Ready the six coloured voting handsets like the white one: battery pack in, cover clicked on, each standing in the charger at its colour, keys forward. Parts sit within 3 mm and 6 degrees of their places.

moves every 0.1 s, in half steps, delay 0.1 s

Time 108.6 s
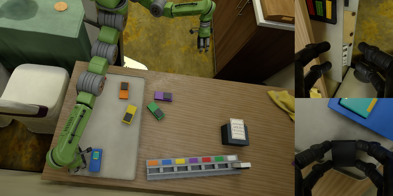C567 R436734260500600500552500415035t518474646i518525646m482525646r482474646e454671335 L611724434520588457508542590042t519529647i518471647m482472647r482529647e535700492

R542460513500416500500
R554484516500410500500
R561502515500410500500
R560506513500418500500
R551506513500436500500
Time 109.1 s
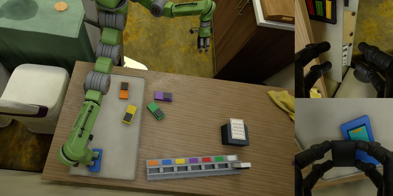C567 R450730263500600499597500477035t518474646i518525646m482525646r482474646e462678339 L612725434520588457508542590042t519529647i518471647m482472647r482529647e535700492

R539504512502456499500
R522502509502478499500
hold
hold
hold
R499514503
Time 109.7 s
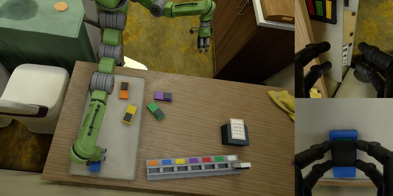C567 R455731264500600500600500497035t518474646i518525646m482525646r482474646e464680340 L611724434520588457508543590042t519529647i518471647m482472647r482529647e535700492

R499528503500498500500
R499526503
R499516503
hold
hold
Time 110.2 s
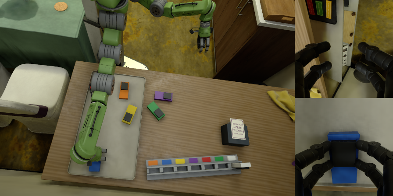C567 R455735264500600500600500498035t518475646i518525646m482525646r482474646e464683340 L612725435520588457508543590042t519529647i518471647m482472647r482529647e535700492

R499498503
R499488503
R499488503
hold
R500494504
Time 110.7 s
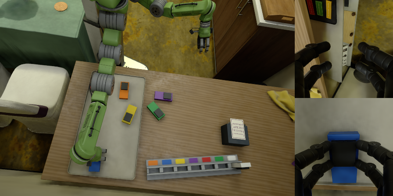C567 R455734264500600500600500498035t518475646i518525646m482525646r482474646e464682340 L611725434520588457508542590042t519529647i518471647m482472647r482529647e535700492

hold
hold
hold
R499502503t500504499i500494499m500494499r500506499
R499506503t500499500i500499500m500499500r500501500
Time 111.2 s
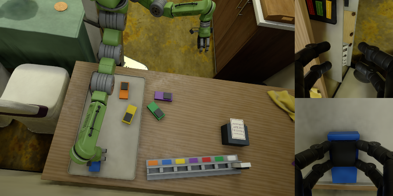C567 R455734264500600500600500498035t518474646i518526646m482525646r482474646e464682340 L611725434520588457508543590042t519529647i518471647m482472647r482529647e535700492

Ri500501500m500501500r500499500
Rt500498500i500502500m500502500r500498500
Rt500498500i500502500m500502500r500498500
Rt500497500i500503500m500503500r500497500
R499496503t500498500m500503500r500497500
R499492503t500498500i500503500m500503500r500497500
R499476503t500493500i500508500m500508500r500492500
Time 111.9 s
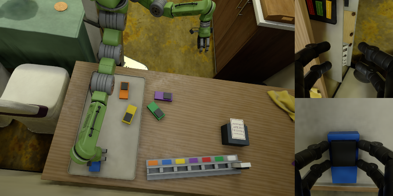C567 R455734264500600500600500498043t518470646i518530646m482530646r482470646e464682340 L611725434520588457508543590042t519529647i518471647m482472647r482529647e535700492

R498462496497500499500t500491500i500509500m500509500r500492500
R499456470491500500500t500493501r500493500
R497462444485502501500t500496501
R498488450485502501500
R498516472489500501500
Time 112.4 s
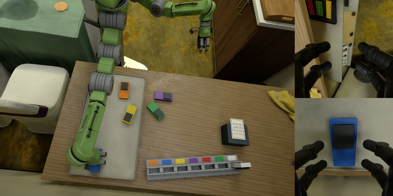C567 R455726256500600493600500497061t518461647i518538646m482538646r482462646e464675336 L611725434520588457508543590042t519529647i518471647m482472647r482529647e535700492

R497518490
R499504498496500500500i500500501
hold
hold
R500518504
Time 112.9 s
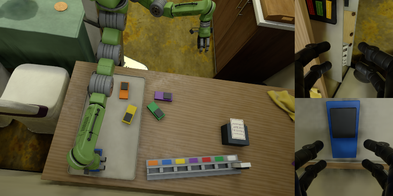C567 R455729253500599489600500497062t518461647i518539647m482539646r482462646e464677336 L611725434520588457508543590042t519529647i518471647m482472647r482529647e535700492

R500536504t500503500i500498500m500498500r500502500
R499542503t500506499i500492499m500492499r500508499
R500536500500500500500t500502500i500498500m500498500r500502500
R501522502t500505500i500495500m500495500r500505500
R499508503t500505500i500495500m500496501r500504501
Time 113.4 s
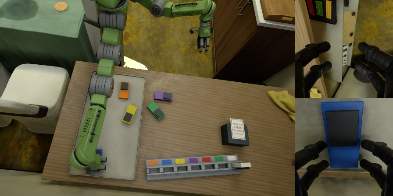C567 R455738253500600490600500497054t518465646i518534647m482534646r482466646e464681336 L611725434520588457508543590042t519529647i518471647m482472647r482529647e535700492

R499502503t500505500i500495500
Rt500504499i500494499m500495499r500506499
Rt500512497i500481495m500482495r500518495
Rt500521494i500470490m500470490r500530490
Rt500523493i500467488m500467489r500533488
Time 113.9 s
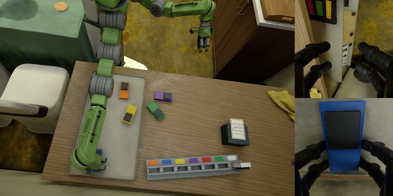C567 R455739253500599490600500497047t518468646i518531646m482531646r482469646e464681336 L611725434520588457508543590042t519529647i518471647m482472647r482529647e535700492

Rm500468489
R499494503
R499476503
R503454505500498500500
R524432517500494500500
R550424534500488500500
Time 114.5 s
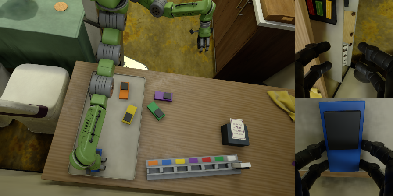C567 R457731254500599490600500499046t518469646i518531646m482531646r482469646e465679337 L611724434520588457508542590042t519529647i518471647m482472647r482529647e535700492

R577442549502484499500
R598470559503482501500
R608488563503480501500
R608490563504478500500
R607488564504474500500
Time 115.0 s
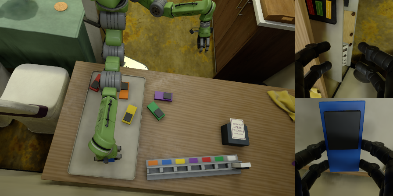C567 R479723267500599489599501514046t518469646i518531646m482531646r482469646e477685348 L612725434520588457508542590042t519529647i518471647m482472647r482529647e535700492

R607488564504474498500
R607488564504474498500
R607488564504472498500
R609488565503470501500
R609490565503470501500e543480537 Le502502499
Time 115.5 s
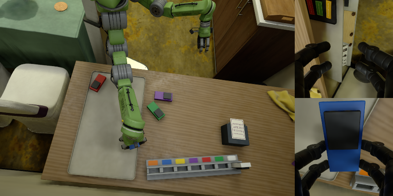C567 R507720283503600491593501538046t518469646i518531646m482531646r482469646e489686359 L611725434520588457508542590042t519529647i518471647m482472647r482529647e535700492

R608490565504470498500
R605488569504470498500
R600490573502468499500
R598488579502468499500
R594488583502468499500
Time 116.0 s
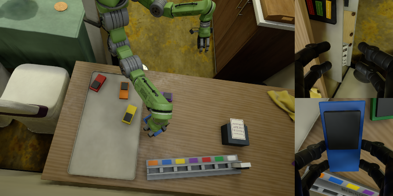C567 R535718301505600493578501562046t518469646i518531646m482531646r482469646e498683369 L611725434520588457508542590042t519529647i518471647m482472647r482529647e535700492

R589488588502470499500
R585490592501470497500
R580492595501470497500
R578490596502470499500
R580490597502470499500
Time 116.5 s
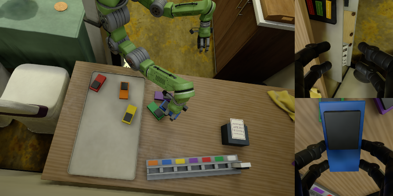C567 R559716325507600495558500581046t518469646i518531646m482531646r482469646e505682381 L612725434520588457508542590042t519529647i518471647m482472647r482529647e535700492

R580490595502472499500
R578490596501472497500
R579490597499474498500
R578492596499476498500
R578490596501478497500
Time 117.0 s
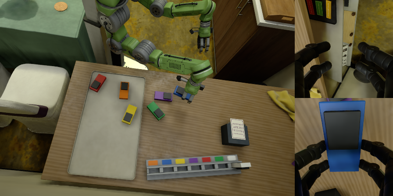C567 R580714350508600496536501593046t518469646i518531646m482531646r482469646e514680390 L612725434520588457508543590042t519529647i518471647m482472647r482529647e535700492

R578490596501478497500
R576490592502480499500
R572492587501482497500
R556492569499488498500
R537494549499492498500
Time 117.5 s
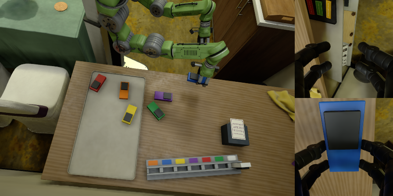C567 R601712374510600498518500598046t518469646i518531646m482531646r482469646e526676397 L612725435520588457508543590042t519529647i518471647m482472647r482529647e535700492

R517494525
hold
R497498499
hold
hold
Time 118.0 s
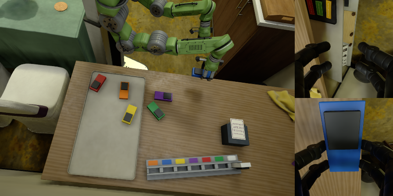C567 R604712379510599498516500599046t518469646i518531646m482531646r482469646e528675398 L612725435520588457508543590042t519529647i518471647m482472647r482529647e535700492

hold
hold
R495498498
hold
hold
R498498501
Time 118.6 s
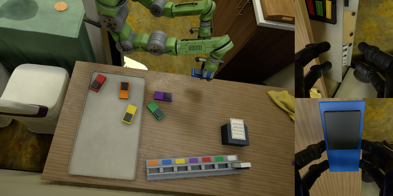C567 R604712378510599498516500599046t518469646i518531646m482531646r482469646e527676398 L612725435520588457508543590042t519529647i518471647m482472647r482529647e535700492

hold
R498494501 L498494501
R498480501e505486497 L498480501e502480499
R498462501e505470497 L498464501e502464499
R496452502e504456498 L498454501e502456499
R496456500e502456499 L496456502e502456499
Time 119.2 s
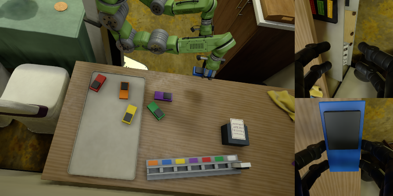C567 R604705378510599498516500599046t518469646i518531646m482531646r482469646e528670398 L612718435520588457508543590042t519529647i518471647m482472647r482529647e535694492

R497466499e502464499 L498466501e502464499
R497482499 L497482499
hold
R498498501
L498498501
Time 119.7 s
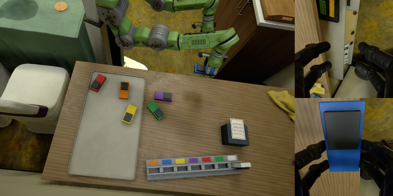C567 R604701378510599498516500599046t518469646i518531646m482531646r482469646e528665398 L612714434520588457508543590042t519529647i518471647m482472647r482529647e535689492

hold
hold
B500501498
B500502494
B501505488
B502507482
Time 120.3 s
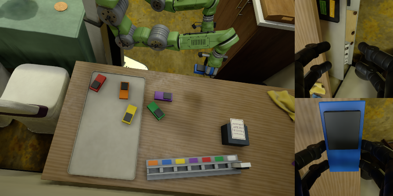C567 R603701377510599498518500598046t518469646i518531646m482531646r482469646e527665398 L611714433520588456509543590042t519529647i518471647m482472647r482529647e536689492

B502509476
B502510471
B502513466
B503515461
B503516456
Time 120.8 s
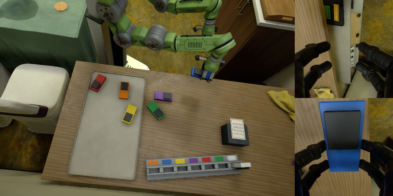C567 R597701369510599497528500596046t518469646i518531646m482531646r482469646e523665398 L611714424515588455518543589042t519529647i518471647m482472647r482529647e542689490

B504518451
B504520446
B504521442
B505522438
B506524434
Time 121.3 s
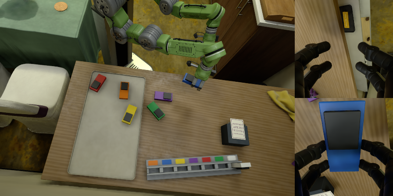C567 R583701355509599495546500589046t518469646i518531646m482531646r482469646e515665398 L607714407506588453535543584042t519529647i518471647m482472647r482529647e553689484

B506526430
B506527427
B506528425
B506529422
B507529420
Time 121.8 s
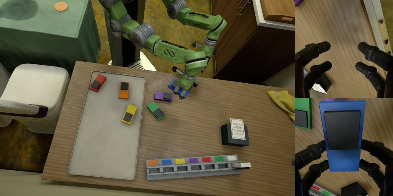C567 R557701341507599492570500572046t518469646i518531646m482531646r482469646e505665401 L595714383492588453558543570042t519529647i518471647m482472647r482529647e565689474

B507530417
B508531415
B508531414
B508532413
B507532413
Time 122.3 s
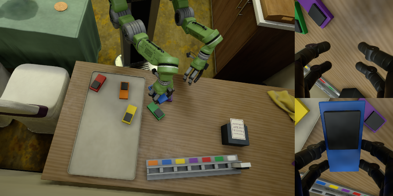C567 R528701334505599491587500549046t518469646i518531646m482531646r482469646e495665407 L577714364479588457575543551042t519529647i518471647m482472647r482529647e574689458

B507532412
B508532413
B508532412
B508532413
B507531415
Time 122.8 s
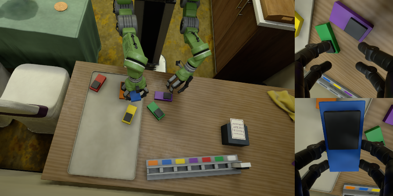C567 R495701337502599490598500518046t518469646i518531646m482531646r482469646e487665417 L551714350466588466587543524042t519529647i518471647m482472647r482529647e579689440

B507531416
B507530417
B507530419
B507528422
B507527425
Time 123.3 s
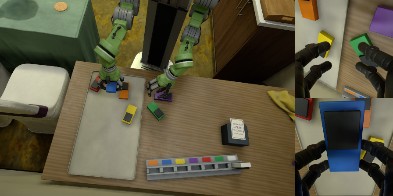C567 R464701351498599490599500485046t518469646i518531646m482531646r482469646e483665428 L521714345457588479590543494042t519529647i518471647m482472647r482529647e577689422

B506527428
B505526431
B505524434
B505522439
B505521443
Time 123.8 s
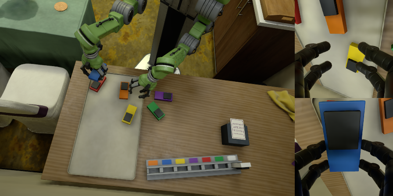C567 R447701366496599490593500463046t518469646i518531646m482531646r482469646e482665438 L500714347453588490586543473042t519529647i518471647m482472647r482529647e572689408

B504519448
Ri500469490 B504518452
B503516457
B503514461
B502512467
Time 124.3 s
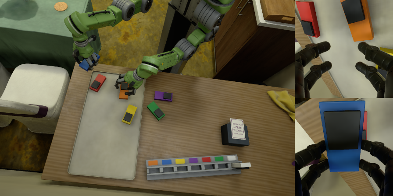C567 R435701381494599491584500446046t518469646i518531646m482531646r482469646e483665444 L484714352452588498580543458042t519529647i518471647m482472647r482529647e566689400

B502511472
B501509477
B501506482
B501504488
B501502494
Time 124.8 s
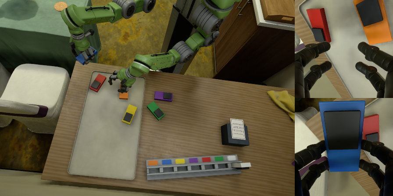C567 R430701389493599492579500439046t518469646i518531646m482531646r482469646e484665447 L476714356452588503576543451042t519529647i518471647m482472647r482529647e564689396

hold
hold
hold
R515502486498510496500 L512490483509502509500t500501500i500499500m500498500r500501500
R531508467496524491500 L522482463519506520500
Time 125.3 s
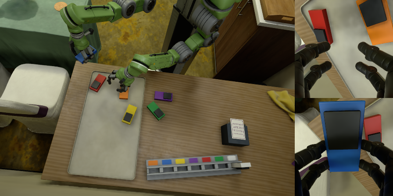C567 R431701388494599492577499437046t518469646i518531646m482531646r482469646e484665447 L476713355450587505574545451043t519529647i518471647m482471647r482529647e564689395

R549514445496548482500 L531476445535510534500e511508459
R562518427493570472500e501486466 L537472435547514546500r500501500e511508441
R568520420494582465500e496498460 L540470427551516551500
R564520422498588463500e493504459 L537470431549516550500
R563520425503590461500e493502459 L532472442540514541500
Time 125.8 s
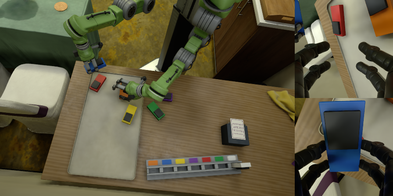C567 R445706372510599487532484406046t518469646i518531646m482531646r482469646e484663438 L484706341428558538548581467044t519530647i518470647m482470647r482530647e566688380

R564520426506588457500e494500461 L525476456527510529500
R566520426508584458500e497498462 L514484478514504515500
R567520427510576462500
R556514442508556471500
R538508459505532482500
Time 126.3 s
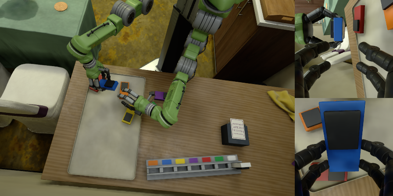C567 R463712351532593480455496411046t518469646i518531646m482531646r482469646e484661428 L488702333421536550530593480044t519530647i518470647m482470647r482530647e567687373

R519504480503514492500
R506500495499504498500
hold
hold
hold
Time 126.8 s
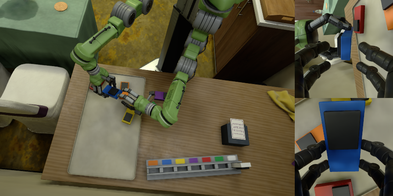C567 R466713346535591478446501416046t518469646i518531646m482531646r482469646e485660426 L488702333422536550530593480044t519530647i518470647m482470647r482530647e567687373

hold
R500498504
R499498507 L500498504
hold
hold
R502496504
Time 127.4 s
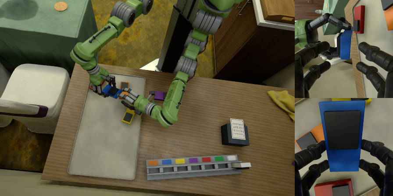C567 R466713347535591478446500416046t518469646i518531646m482531646r482469646e485660427 L488702333422536550530593480044t519530647i518470647m482470647r482530647e567687373

hold
L492504511
L473512522
L461518530t500499500i500501500m500502500r500499500
L459518534t500493498i500510498m500510498r500490498
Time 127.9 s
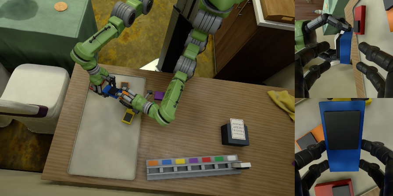C567 R466713347535591478446500416046t518469646i518531646m482531646r482469646e485660427 L483704336422536550531593480044t519530647i518470647m482470647r482530647e565689375

L467514527t500497500i500503500m500503500r500498500
L483508515t500493500i500506500m500506500r500494500
L495502507t500497501i500503501m500504501r500497501
Lt500495500i500504500r500496500
Lt500495500i500505500m500505500r500495500
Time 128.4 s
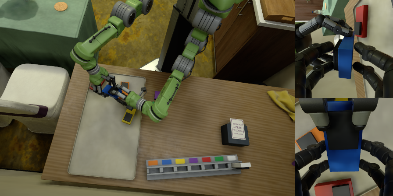C567 R466713347535591478446500416046t518469646i518531646m482531646r482469646e485660427 L478707340422536550530593480029t519522647i518477647m482478647r482523647e564691376

Lt500495499i500506498m500506498r500494498
Lt500487495i500518493m500519492r500482493
Lt500480491i500529487m500530486r500471487
Lt500478490i500532485m500532484r500469485
Rt500511498i500484497m500483496r500517496 L503496501m500531485
R502498504t500499500i500499500m500499500r500500501 Lr500470486
R504498503i500501500m500501500r500499500 L504496500
Rt500499500i500501500m500501500r500499500
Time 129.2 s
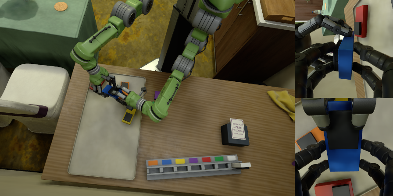C567 R466713347535591478446500416049t518467646i518532647m482532646r482467647e485660427 L478707340422537550531593480024t519520646i518480646m482480646r482520646e564690376

Rt500499500i500501500m500502500r500499500
Rt500498500i500502500m500502500r500498500
R496488506t500494500i500506500m500506500r500494500
R489470510i500506500
R478466524507518501500r500496500 L510496497502500499500
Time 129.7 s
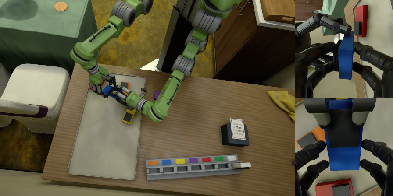C567 R465710347535591478446500416059t518462646i518537647m482537646r482463646e484658427 L478706339422536550531593480024t519520646i518480646m482480646r482520646e564690376

R467480547523546502500t500499500i500502500 L528496484503498496500
R464502562535570503500 L548496461507492483500
R466524563537582507500 L565494433515482466500
R470542561536588509500 L572490411520472450500
R470548561532590511500 L573488402525464441500
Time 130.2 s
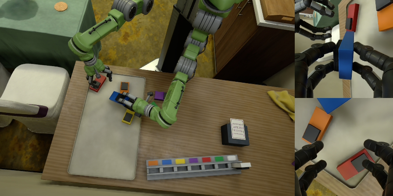C567 R456713361519597487407514466062t518461646i518539647m482539646r482461646e486658434 L492706325425549545552585495024t519520646i518480646m482480646r482520646e566683369

R470550561528590513500 L572488401525456437500
R470556561526590516500 L572486401525446432500
R476556552519576515500e509520509 L573486402521438430500e497442448
R485550534512552512500 L573486402518430431500e493454450
R494534519506530508500 L572488401513422436500e490462452
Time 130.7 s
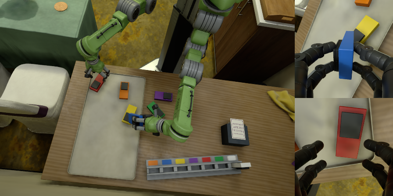C567 R448728375502600499408502539062t518461646i518539647m482539646r482461646e490664440 L513704295449583525579533551024t519520646i518480646m482480646r482520646e566667354

R500518509 L572490401509418440500e489464454
L571488399502416445500
L570486401496416451500
L570488401490418456500
L571488403486424462500
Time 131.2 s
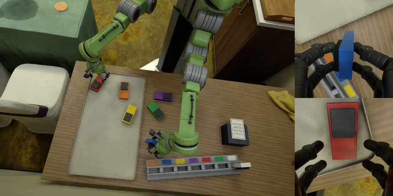C567 R448729375500600500409500542062t518461646i518539647m482539646r482461646e491666440 L531703270479598502536506593024t519520646i518480646m482480646r482520646e564656342

L570492401483432470500
L568498402482442477500
L557510421483460484500
L535524454489482492500
L514528482494496496500
